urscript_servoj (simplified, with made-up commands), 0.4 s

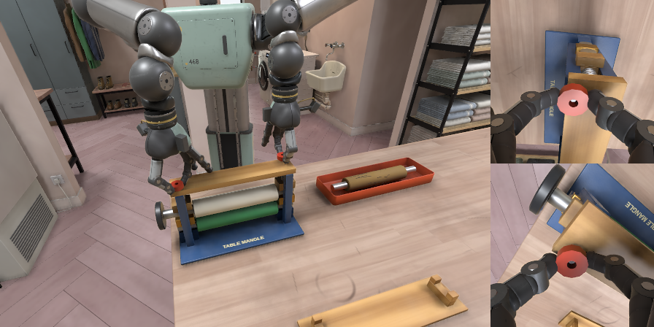R joints 109 -4 -119 62 -72 31 4, 616 16 209, 0 0 -100, -88 47 0, 20, tips 0 -20 143, 23 79 145, 0 18 145, -23 86 142. L joints 127 45 -130 119 -67 16 1, 475 258 210, 1 0 -100, 92 39 1, 20, tips 0 21 144, 23 -88 140, 0 -17 145, -23 -84 143. Torso joints 855. Base. Camera 1071 243 544, -85 -12 -52, -11 99 -5
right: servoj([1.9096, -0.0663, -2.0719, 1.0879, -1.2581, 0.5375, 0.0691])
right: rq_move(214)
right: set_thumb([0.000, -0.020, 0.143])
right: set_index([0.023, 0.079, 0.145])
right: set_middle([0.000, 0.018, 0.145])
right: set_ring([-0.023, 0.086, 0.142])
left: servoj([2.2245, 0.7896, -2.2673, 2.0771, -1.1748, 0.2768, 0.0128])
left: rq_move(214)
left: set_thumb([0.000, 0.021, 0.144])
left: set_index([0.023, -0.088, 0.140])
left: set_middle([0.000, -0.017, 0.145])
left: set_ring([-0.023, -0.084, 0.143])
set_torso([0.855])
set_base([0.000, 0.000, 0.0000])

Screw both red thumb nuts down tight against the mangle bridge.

right: servoj([1.9030, -0.0614, -2.0474, 1.0847, -1.2831, 0.5176, 0.7170])
right: rq_move(244)
right: set_thumb([0.000, 0.010, 0.128])
right: set_middle([0.000, -0.026, 0.117])
right: set_ring([-0.023, 0.087, 0.141])
left: servoj([2.2173, 0.7967, -2.2570, 2.0857, -1.1808, 0.2806, -0.6583])
left: rq_move(245)
left: set_thumb([0.000, -0.010, 0.128])
left: set_index([0.023, -0.084, 0.142])
left: set_middle([0.000, 0.025, 0.118])
left: set_ring([-0.023, -0.089, 0.139])
set_base([0.000, 0.000, -0.0001])
